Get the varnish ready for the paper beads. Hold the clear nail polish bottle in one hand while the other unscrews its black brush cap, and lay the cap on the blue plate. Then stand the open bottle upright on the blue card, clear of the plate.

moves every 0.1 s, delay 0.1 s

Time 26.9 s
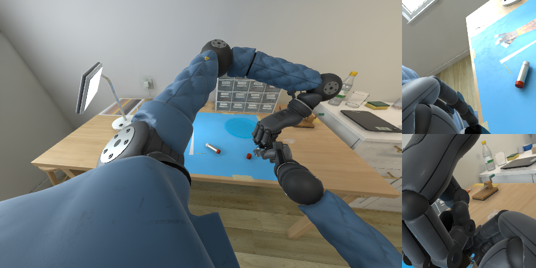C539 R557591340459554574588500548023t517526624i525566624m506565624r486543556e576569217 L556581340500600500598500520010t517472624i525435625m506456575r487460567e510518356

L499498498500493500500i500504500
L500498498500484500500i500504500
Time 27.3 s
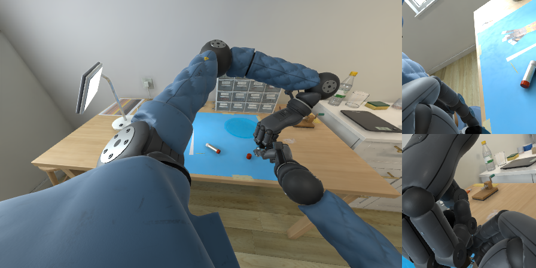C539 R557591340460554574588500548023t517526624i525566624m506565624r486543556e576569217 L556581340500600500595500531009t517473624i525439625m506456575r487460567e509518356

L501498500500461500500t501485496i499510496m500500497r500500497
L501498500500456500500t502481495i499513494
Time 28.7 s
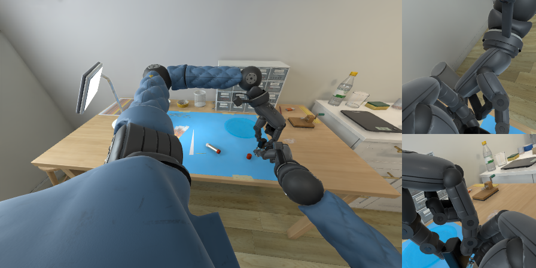C539 R557591340459554574588500548023t516526624i525566624m506565624r486543556e576569217 L558581342500600499414500550005t515470623i525441624m506456564r487459557e463536365

L497498499501461500500
L497498499501461500500
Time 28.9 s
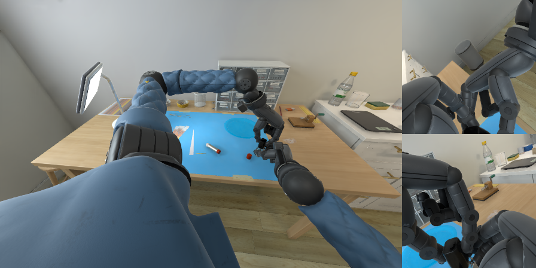C539 R557591340460554574588500548023t516526624i525566624m506566624r486543556e576569217 L558581342500600499403500522005t515470623i525441624m506455563r487458557e459540365

L497498499501460500500e508489502
L497498499501458500500
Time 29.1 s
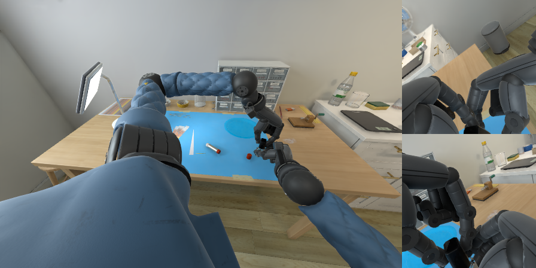C539 R558591340460554574588500548023t516526624i525566624m506566624r486543556e576569217 L557581342500600499400500493005t515469623i525440624m506455563r486458556e459541365

L497498499501458501500e526467501
L497497498501457501500
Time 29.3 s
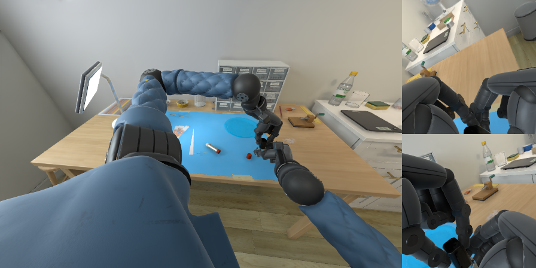C539 R557590340460554574588500548023t516526623i525566624m506566624r486543556e576569217 L557580342500600499407500462005t515469623i525440624m506455563r486458556e461536365

R499499499 L497497498501455501500
L498496498502456500500
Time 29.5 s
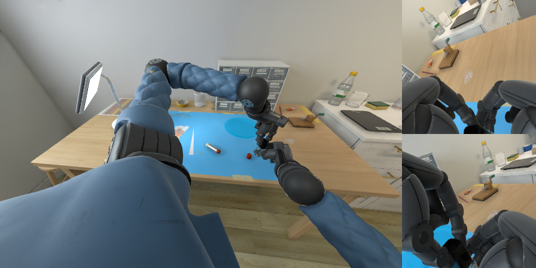C539 R558591340460554574588500548023t516526623i525566624m506566624r486543556e576569217 L556581342500600498424499435005t516469623i525440625m506455563r486458556e468528365

L498496498502461500500
Rt508541481 L498496498502469501500
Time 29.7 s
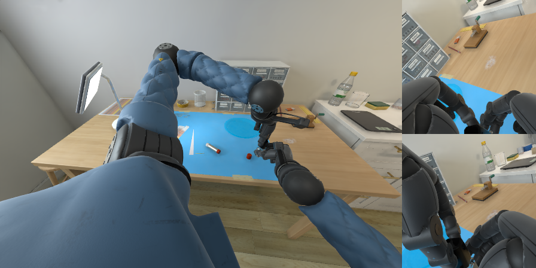C539 R558591340460554574588500548023t516526624i525566624m506566624r486543556e576569217 L556580342501600499450499413005t516469623i525440624m506455563r486458556e478518363

L498496498501478501500
L499496498500487500500e515495495
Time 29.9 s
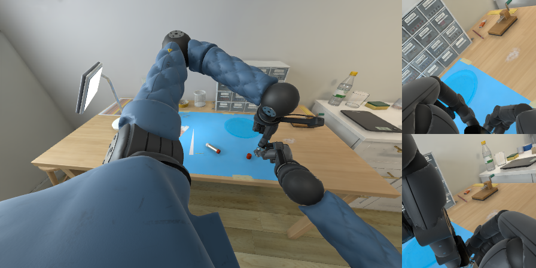C539 R558591340460554574588500548023t516526624i525566624m506566624r486543556e576569217 L556580341500600500472500404005t516469623i525440624m506455563r486458556e486512361

L499497499500494500500
hold
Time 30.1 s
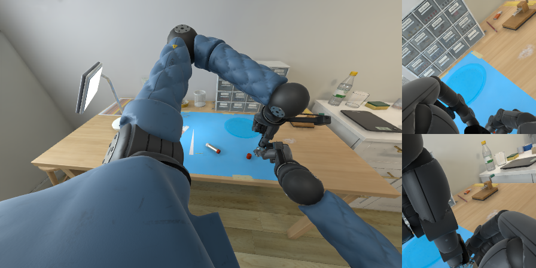C539 R557591340460554574588500548023t517526624i525566624m506565624r486543556e576569217 L555579341500600500483500401005t516469623i525440625m506455563r486458556e488511359

L499497499
hold
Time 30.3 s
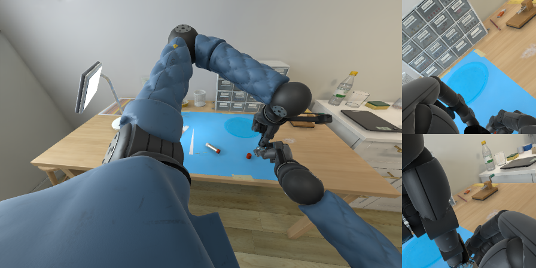C539 R557590340460554574588500548023t517526624i525566624m506565624r486543556e576569217 L555579341500600500485500401005t516469623i525440624m506455563r486458556e489510359

hold
hold
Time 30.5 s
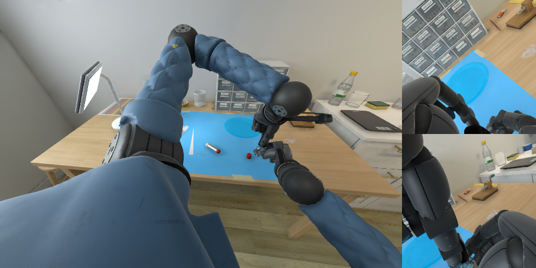C539 R557590340460554574588500548023t517526624i525566624m506565624r486543556e576569217 L555579341500600500485500401005t516469623i525440624m506455563r486458556e489510359

Rt506535485i499483494m500485493 L500488498t504488496i499513495r500499500
Rt506528490i499486496m500488496r500501499 L500477499t504490497i499510496
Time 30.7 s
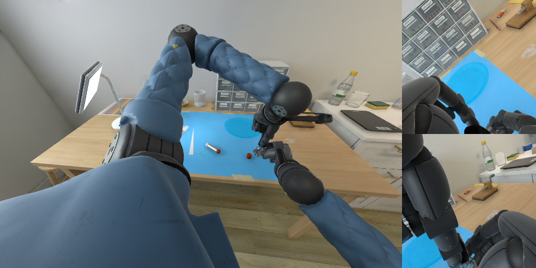C539 R557590340459554574588500548023t517526624i525566624m506565624r486543556e576569217 L555578341500600500485500401005t517469623i525440624m506455563r486458556e489510359

Rt505521493i499490497m500492497 L499467503500500499500t504492498i499509497
Rt503516496i499492498m500494498 L499466511499500497500t503493499i499507498
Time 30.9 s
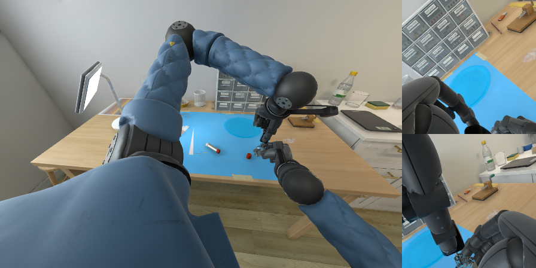C539 R557590340459554574588500548023t519526624i525567625m506566624r486543556e576569217 L555573342500600500485500401006t517470623i525440624m506455563r486457556e487509359

Rt501512497i500493498m500496498 L501485527498499493500t502494498i499506498
Rt500510498i500493499m500496499r500499501 L502509542497498490500m500500501
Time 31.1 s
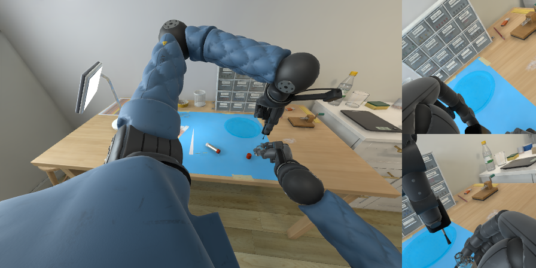C539 R557590340459554574588500548024t520526624i525568625m506566625r486544556e576569218 L556566345504600499485499401007t518471624i525440625m506455563r486457556e483508359

R502502499500499500500t500509498i500494499m500497499 L502522549496497488500t501495498i500505498m500501501r500501501
R505504499t500508498i500495499m500498499 L502523550496497487500t500495499m500501502
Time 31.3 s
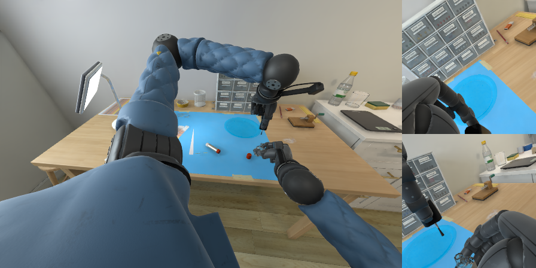C539 R557591340459554573588500548025t519525624i525568625m506566625r486543556e576569217 L557570356512599496486497401007t519471623i525440625m506455564r486457556e476515362

R508505498500498500500 L502523549497498487500r500501502
R508506498t501507499i500496499r500500501 L502523549497498487500t500496500i499504499m500500502
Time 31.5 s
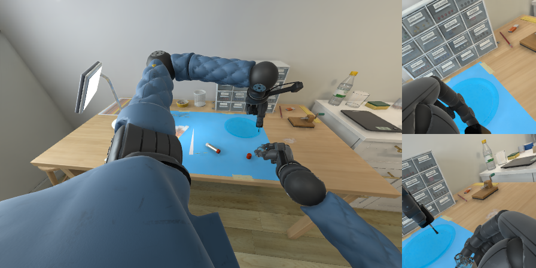C539 R559592340459554573587500549025t518525624i525568625m506567625r486543556e576569217 L558575366521597493488495401007t518471623i525439624m506456565r487458557e469525365

R509508498500498500500 L502523549497497487500
R509509499500497500500t501506499r500499502 L502523549497497487500r500500501
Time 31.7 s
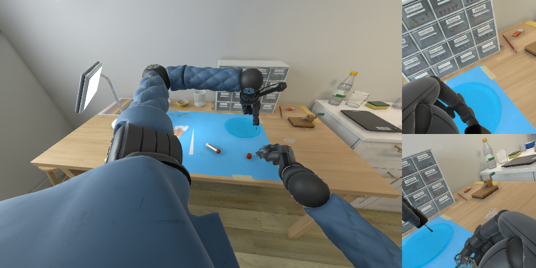C539 R561594340457554572586500551026t518525624i525568625m506567625r486543557e577569216 L559580377531595490489493401007t518471624i525439624m506456566r487458558e463535365

R510508499m500498500 L502524549497497487500m500500501
R509506498500498500500r500499502 L502524549497497487500t501496499r500501501
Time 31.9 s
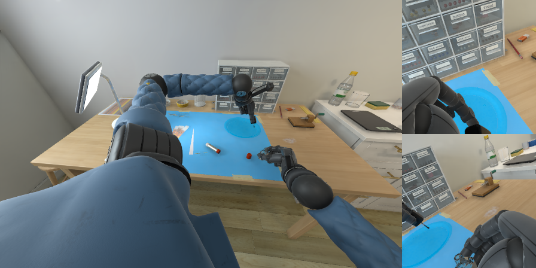C539 R563596340456554571585501552026t518525624i525568625m506567624r487542558e577569216 L559586388540591488491491401007t518471624i525439625m506455566r487458559e459541365

R507506498t500506499 L502523547497498487500
R506505498501499499500 L503522543497498488500
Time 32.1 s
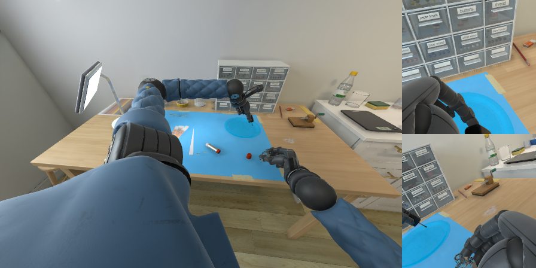C539 R565598339455555571584501554026t518525624i525568625m506567625r487542559e578569215 L560591399548587487491489401007t518471624i525439625m506456567r487458559e457545364

R504504499501499499500 L502524531498498491500
R504502499500499500500 L503525519499498494500
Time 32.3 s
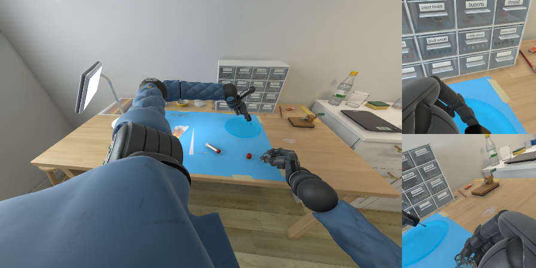C539 R566599339455554571584500554026t518525624i525568625m506567625r487542559e578569215 L561597408555582485492488401007t518471624i525439625m506456567r487459560e458545364

R501500499r500500501 L503523508500499497500
R500499498 L502518501e515491501
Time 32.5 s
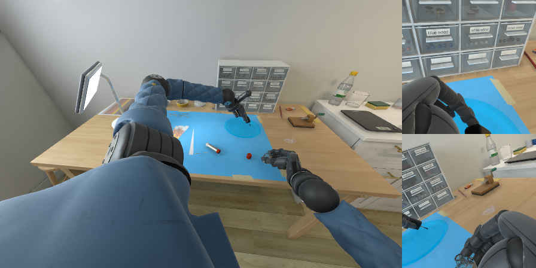C539 R567600340454554570584500555026t518525624i525568625m506567625r487542559e578569215 L562603411558580485492487401007t518471624i525439625m506456567r487459560e460542365

L498512499
L495508499
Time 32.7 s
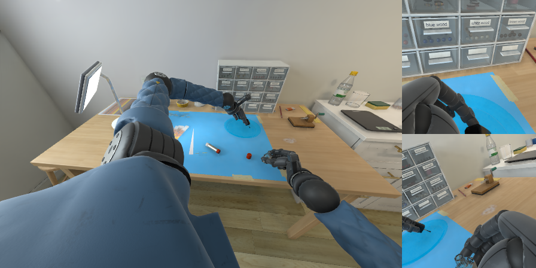C539 R567600339454554570584500555026t518525624i525568625m506567625r487542560e578569215 L562607411558580485492487401007t518471624i525439625m506456567r487459560e463540366

L493506500
R499498499 L493507500
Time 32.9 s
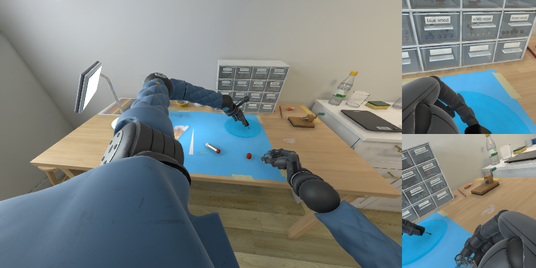C539 R567600339454554570584500555026t518525624i525568625m506567625r487542560e578569215 L561608412558580485492487401007t518471624i525439625m506456567r487459560e463541366

L493507500
L494507500
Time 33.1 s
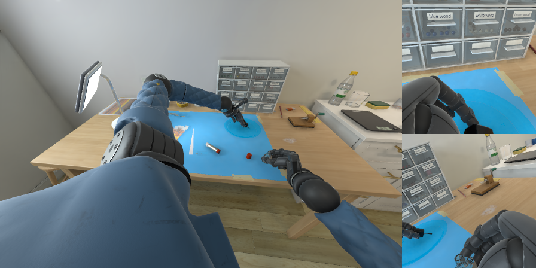C539 R567600340454554570584500555026t518525624i525568625m506567625r487542560e578569215 L560610412558580485492488401007t518471624i525439625m506456567r487459560e462542366

L495505500t500496499m500500501r500500501
hold
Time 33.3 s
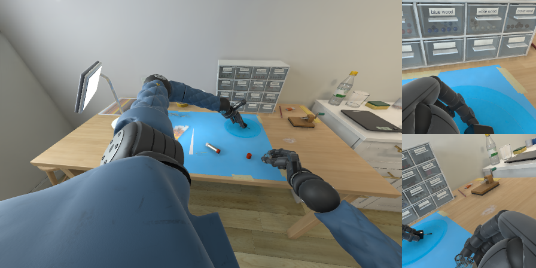C539 R567600340454554570584500555026t518525624i525568625m506567625r487542560e578569215 L559612412559580485492487401007t518471624i525439625m506456567r487459560e462542365

L498499499
L498499499
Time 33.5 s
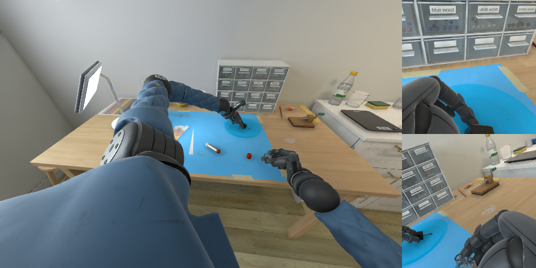C539 R567600340454554570584500555026t518525624i525568625m506567625r487542560e578569215 L559613412559580485492487401007t517471624i525439625m506456568r487459560e462542365

hold
hold
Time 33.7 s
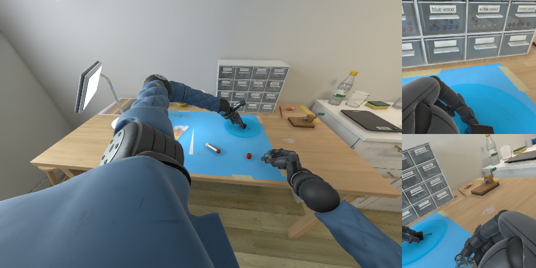C539 R567600340454554570584500555026t518525624i525568625m506567625r487542560e578569215 L559613413558580485492488401007t517471624i525439625m506456568r487459560e462542365

L499498498
hold
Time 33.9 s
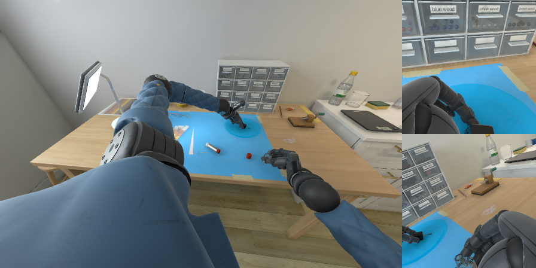C539 R567600340454554570584500555026t518525624i525568625m506567625r487542560e578569215 L559613413558580485492487401007t517471624i525439625m506456568r487459560e462542365

Lt500497499i500503499
Lt500499500i500501500
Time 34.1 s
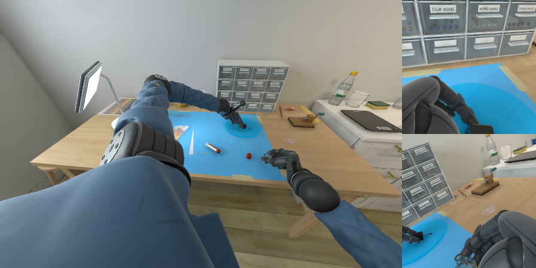C539 R567600340454554570584500555026t518525624i525568625m506567625r487542560e578569215 L559613412558580485492488401007t517471624i525439625m506456568r487459560e462542365

R499499498 L499497499t500501500i500499500
Lt500501500i500499500
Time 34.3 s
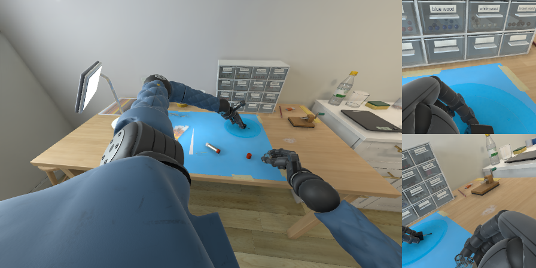C539 R567600340454554570584500555026t518525624i525568625m506567625r487542560e578569215 L559613412558580485492487401008t517471624i525439625m506456568r487459560e462542365

R499500499 L499495499t500502500i500498500
R499504499 L497490499t500503500i500497500
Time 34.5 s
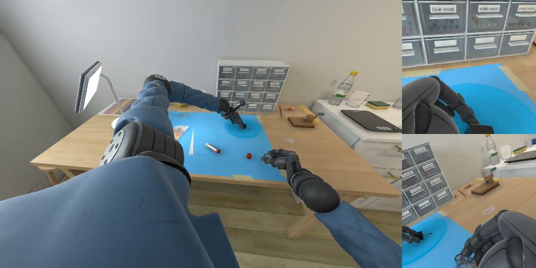C539 R567600339454554570584500555026t518525624i525568625m506567625r487542560e578569215 L559613412558580485492487401009t517472624i525438625m506456568r487459560e462542365

R499508498 L495482499t500506500i500494500m500500501r500500501
R499513498t499506499i500497499m500497499 L493473500t500508500i501491500m500501504r500501503
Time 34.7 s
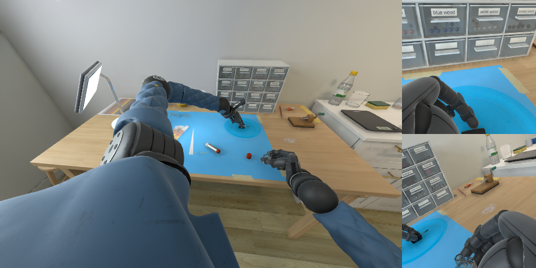C539 R567602340454554570584500555026t518525624i525568625m506567625r487542560e577570215 L558611413558580485492488401011t517474624i525436625m506456568r487459560e461543365

R499515499 L492466501t500506500i501492500m500501505r500501505e487511497
R499513499 L491464501m500500505e489507497
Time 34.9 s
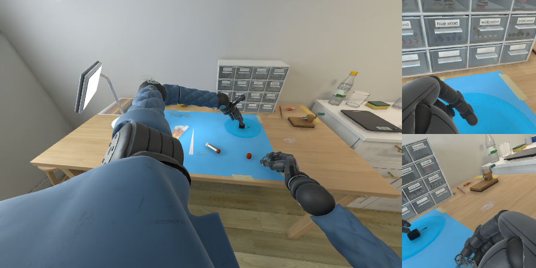C539 R567605339454554570584500555026t517525624i525568625m506567625r487542560e577572215 L557605413559580486493488401018t517479624i526431625m506456570r487459562e457547364

R499510498e493509501 L492464501r500500503
R499508498e494510501 L493469501i500499500m500500502
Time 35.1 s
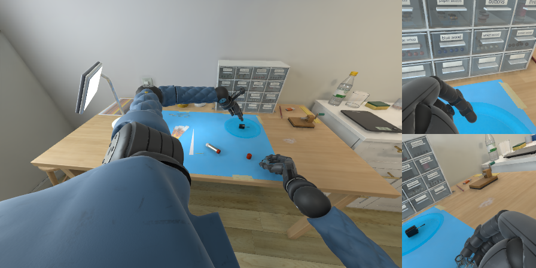C539 R567609340454554570584500555026t516525624i525567625m506567625r487542560e575574215 L555598414558580486492488401022t517480624i526428625m506456573r487460565e454550363

R500505499e495508502 L494473501r500500501
R500503499e496504502 L495479500m500500501
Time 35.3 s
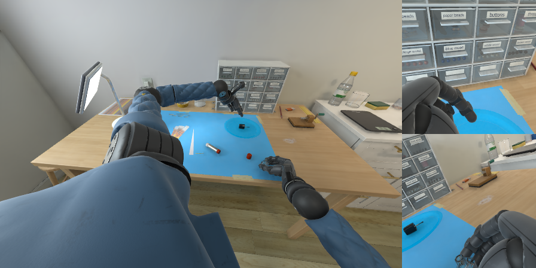C539 R567611340454555570584500555026t516525624i525567625m506567625r487542560e574576215 L554591414558580485492488401022t517481624i526427625m506456574r487460566e452551363

R499501499t502506499e498502502 L497484499
R499500498e498500502 L498490499
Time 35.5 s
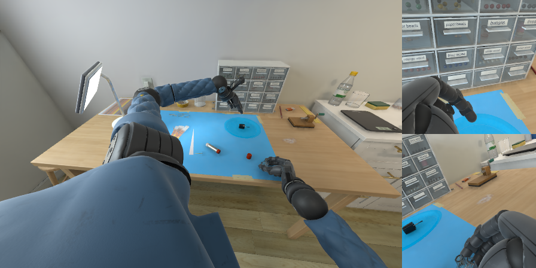C539 R567611340454554570584500555026t516525624i525567625m506567625r487542560e574577215 L553587414558580485492488401022t517481624i526427625m506456575r487460566e452552362

R499501498e498500502
Re499499502
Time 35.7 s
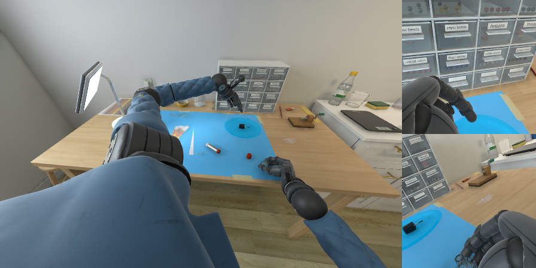C539 R567612340454554570584500555026t517524624i525567625m506567625r487542560e573578215 L553586415558580485492487401023t517481624i526427625m506456575r487460566e452552362

R499500499
hold
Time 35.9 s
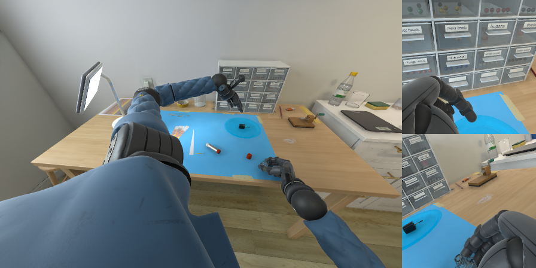C539 R567612340454554570584500555026t518524624i525567624m506567625r487542560e573578215 L553586415558580485492487401023t517481624i526427625m506456575r487460566e452552362

hold
Rt500504499i500498500m500498499
R499498498t500501500i500499500m500499500
Rt500499500i500501500m500501500
Rt500499500m500502500
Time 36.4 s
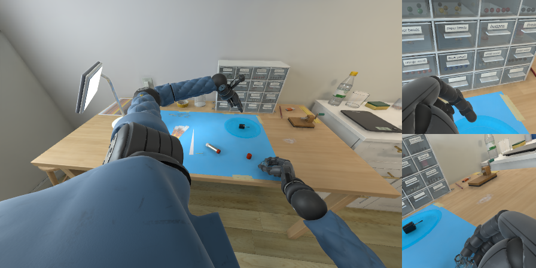C539 R567612340454554570584500555027t518524624i525567625m506567625r487542560e573578215 L553586415558580485492488401023t517481624i526427625m506456575r487460566e452552362

Rt500498500i500502500m500502500
R500498498t500498500i500503500m500503500
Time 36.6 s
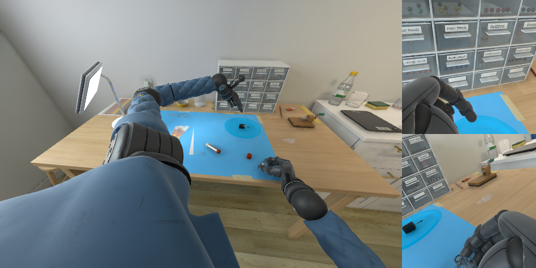C539 R567612339454554570584500555029t517523624i525568625m506568625r487542560e574578215 L553586415558580485492488401023t517481624i526427625m506456575r487460566e452552362

R504495492t500495500i501506500m500507500r500500501
R509491484t500493500i501508500m500509500r500499503
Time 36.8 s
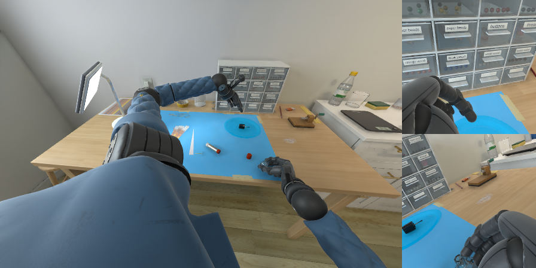C539 R567612339454554570584500555031t517522624i526569625m506569625r487542560e574578215 L553586415558580485492488401023t517481624i526427625m506456575r487460566e452552362

R513485478r500499505
R514479476i500504500
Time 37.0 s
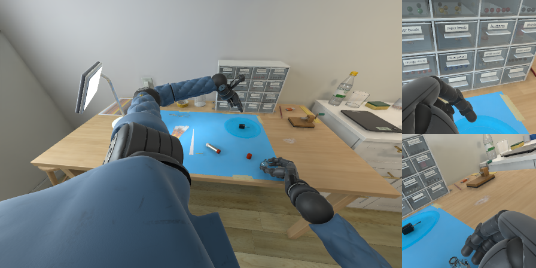C539 R570610336454554570584500555039t517519624i526574625m506574625r487541561e576577211 L553586415558580485492488401023t517481624i526427625m506456575r487460566e452552362

R512477478r500500503
R510478482i500501500r500500502
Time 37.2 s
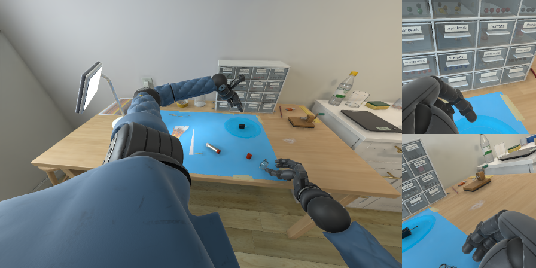C539 R573606331454554570584500555045t517516624i526577625m506578625r487541565e581575206 L553586415558580485492488401023t517481624i526427625m506456575r487460566e452552362

R507482486
R505487490
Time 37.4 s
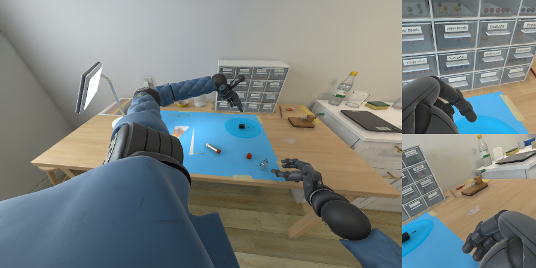C539 R575601328454554570584500555046t517515624i526578625m506578625r487541566e584572203 L553586415558580485492488401023t517481624i526427625m506456575r487460566e451552362

R503492494
hold
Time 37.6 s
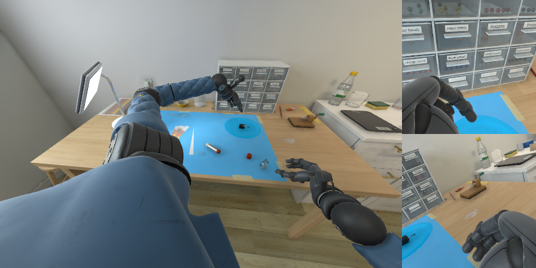C539 R577599325454554570584500555046t517515624i526578625m506578625r487541566e586571200 L553586415558580485492488401023t517481624i526427625m506456575r487460566e451552362

Rt499500500
hold
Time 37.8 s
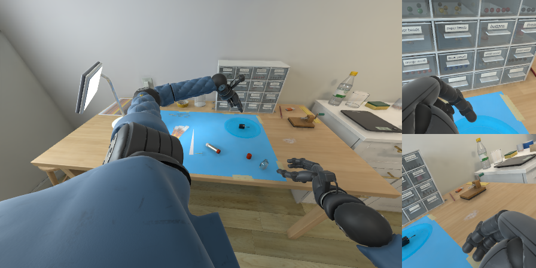C539 R577598325454554570584500555046t517515624i526578625m506578625r487541566e587570200 L553586415558580485492487401023t517481624i526427625m506456575r487460566e452552362

hold
hold
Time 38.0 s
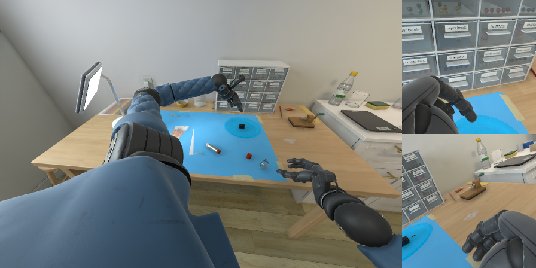C539 R577598325454554570584500555046t517515624i526578625m506578625r487541567e587570200 L553586415558580485492488401023t517481624i526427625m506456575r487460566e452552362

hold
hold
